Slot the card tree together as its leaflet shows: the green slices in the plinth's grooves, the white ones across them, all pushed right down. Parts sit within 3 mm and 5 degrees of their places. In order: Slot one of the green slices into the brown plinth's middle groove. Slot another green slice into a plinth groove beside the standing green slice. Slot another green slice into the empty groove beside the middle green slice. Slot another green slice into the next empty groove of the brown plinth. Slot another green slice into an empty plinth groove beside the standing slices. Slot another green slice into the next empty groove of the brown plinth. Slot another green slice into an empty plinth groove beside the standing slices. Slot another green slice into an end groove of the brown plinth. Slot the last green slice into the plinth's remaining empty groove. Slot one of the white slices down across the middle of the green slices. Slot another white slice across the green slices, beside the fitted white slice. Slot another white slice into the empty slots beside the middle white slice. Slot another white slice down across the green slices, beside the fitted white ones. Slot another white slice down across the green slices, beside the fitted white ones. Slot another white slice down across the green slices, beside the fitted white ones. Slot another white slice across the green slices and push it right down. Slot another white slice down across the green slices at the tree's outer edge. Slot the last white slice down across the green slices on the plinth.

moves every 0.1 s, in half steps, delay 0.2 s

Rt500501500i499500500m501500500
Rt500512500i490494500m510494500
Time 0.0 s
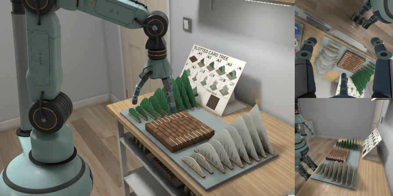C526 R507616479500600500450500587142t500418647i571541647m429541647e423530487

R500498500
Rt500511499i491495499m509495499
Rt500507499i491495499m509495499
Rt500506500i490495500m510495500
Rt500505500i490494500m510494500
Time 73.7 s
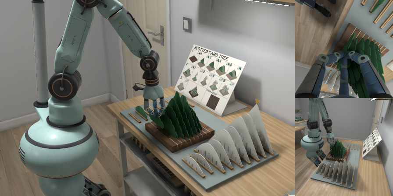C526 R505669548507600504586492551000t500491646i506504646m494504646e450538550

R512516492
hold
hold
hold
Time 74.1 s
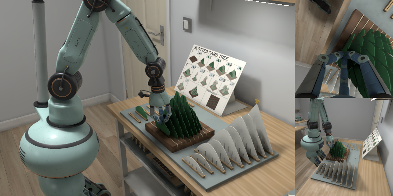C526 R509673544507600504586492551000t500491646i506504646m494504646e454540549

R498508500
R498514500
R498516500
R498516502502500498500
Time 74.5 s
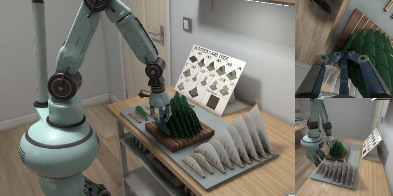C526 R509674544507600503586492551000t500491646i506504646m494504646e455541549

R500512502509500490500
R502508502513500480500
R500506502514498476500
R498506502513500478500
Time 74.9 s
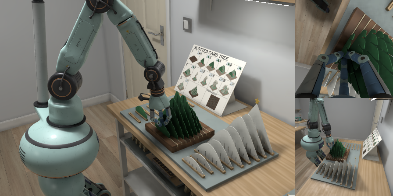C526 R509677544512599507585485550000t500491646i506504646m494504646e456541548

R498508502513500480500
R498508502513500480500
R500506502509500486500
R502500500504500491500
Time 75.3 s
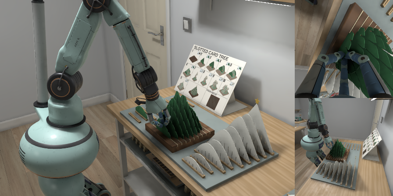C526 R509677544528595517581468548000t500492646i506505646m494505646e455541545

R502500500
hold
hold
Rt500508496i491493494m508493494
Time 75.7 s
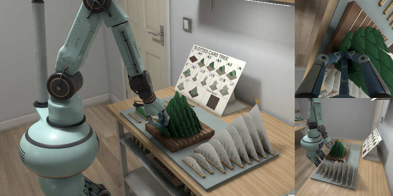C526 R510678545533592519579462547000t500492646i506505646m494505646e456541545

Rt500502498i497496497m503496497
Rt500496500i504501500m496500500
Rt500493500i507502500m493502500
Rt500494501i508502501m492502501
Rt500495501m493502501
Rt500499500i502501500m497501500
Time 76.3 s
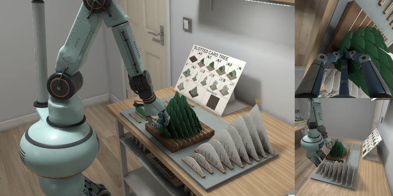C526 R510678545533592519579462547009t500487646i510506646m490506646e456541545

Rm500501500
Rm501500500
hold
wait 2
R500496500
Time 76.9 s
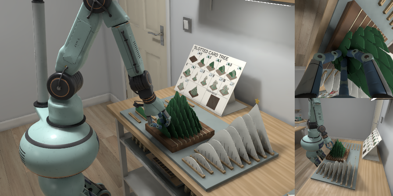C526 R510678545533592520579462547015t500484646i513508646m486508647e456541545

R500488500
R500480500
R500476500
R494466507500504502500t500498500i502501500m498501500
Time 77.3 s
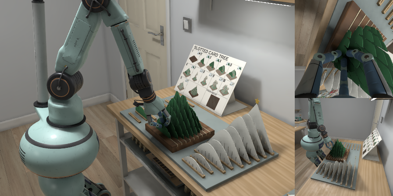C526 R510675545533592520579462547015t500484646i513508646m487508647e453539545

R483450521499514506500
R474442533496522509500
R470450542496526509500
R471462547496526509500
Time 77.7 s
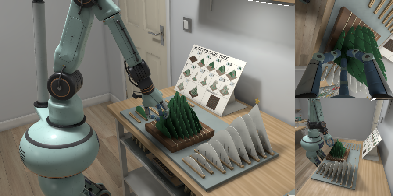C526 R507665549531594515585465540019t500483646i515508646m485509647e440534549

R472470551497528512500
R471478555497530512500
R470486559497532512500
R471494563499534512500
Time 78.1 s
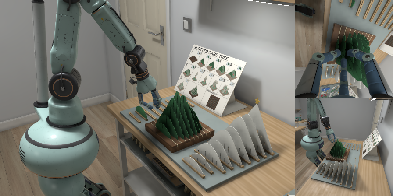C526 R500659559527596506593472523019t500482646i515509646m485509647e428531551

R473502564499536514500
R473508566501538515500
R475514566501536513500
R474518568503536513500
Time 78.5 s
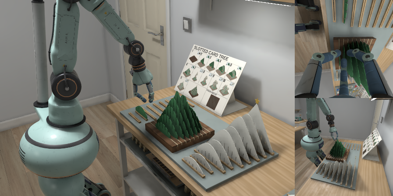C526 R494658573518598499598482498019t500482646i515509646m485509647e429531553

R474524568503536513500
R476530568505536513500
R476538568505534513500
R480546561506532512500
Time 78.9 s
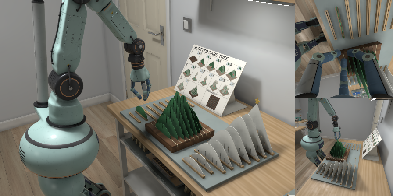C526 R488664588509600497595491471019t500482646i515509646m485509647e436534560

R483550547506526510500
R489546528505518507500
R497534514503512503500
R499518504
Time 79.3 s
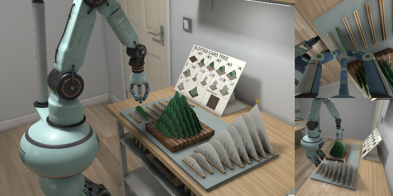C526 R484674599501600499588499453019t500482646i515509646m485509647e445540569

hold
hold
R500500500
R500506500
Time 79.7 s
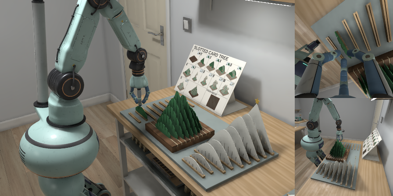C526 R484676599501600500587499451019t500482646i515509646m485509647e447541570

R500520500
R500532500t500504500i496498500m504498500
R500534502
R500526502t500504500m505497500
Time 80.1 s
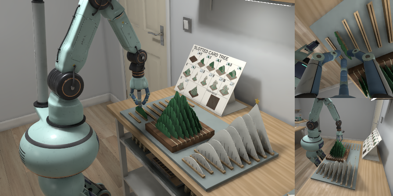C526 R484680599500600500587500451018t500483646i515508646m485509647e450542572

R498514500t500504500i496498500m505497500
Rt500504500i496498500m505497500
Rt500504500i496498500m505497500
Rt500504500i496497500m505497500
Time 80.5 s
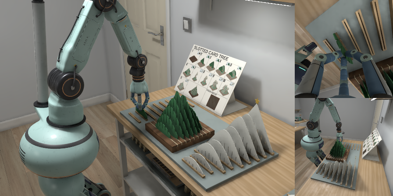C526 R484684600501600500587499451007t500488646i510506647m491505647e452544574

Rt500505500i500500499m505497499
R500494500t500501499i496498498m504498498
R502482500t500504497i492495495m508497495
R511468498t500507495i488493493m511494492
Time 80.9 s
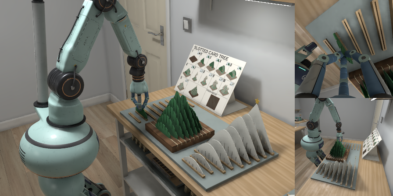C526 R484683600501600500587500451003t500492647i510506647m493503648e451544574

R533458497m511494492
R558456497500500502500i488494493
R579456495
R592456492499500504500
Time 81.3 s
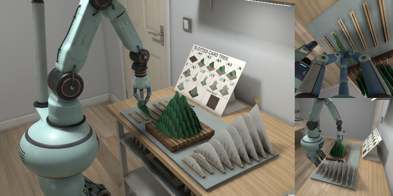C526 R491675599500600500587500451000t500492646i509504646m494502646e449542570

R594458491
R597464489498500502500
R597472487498500502500
R601478482498500502500
